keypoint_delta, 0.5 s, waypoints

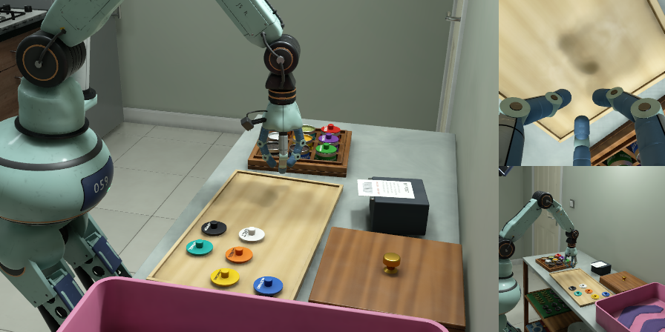R 74 596 1291, 2 100 0, -2 0 100, 28, tips 0 -22 147, 19 11 147, -19 11 146. Base. Camera 1484, 0 42 91, 100 0 0

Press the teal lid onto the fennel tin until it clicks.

R384506339495499493501500502i500500500m500501500
